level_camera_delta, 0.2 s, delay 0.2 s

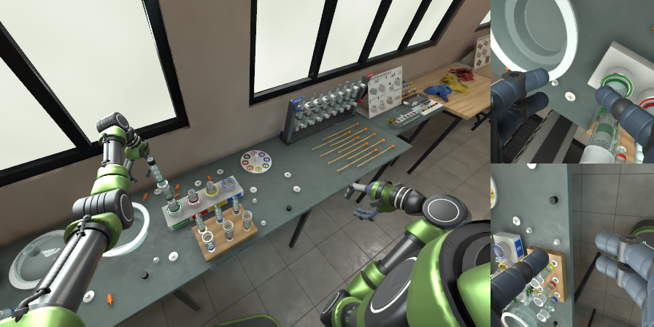R 359 582 350, -24 91 34, 52 41 -75, 41, tips 0 -29 145, 12 28 147, -12 28 147. L -436 657 528, -12 92 -38, 63 36 69, 40, tips 0 29 145, 12 -28 147, -12 -28 147. Base. Camera 1691, 0 74 67, 100 0 0

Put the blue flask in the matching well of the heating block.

R500500500500500500501t500499500i500500500m500500500 L394510407486465495499t500500500i500500500m500500500 B500500500
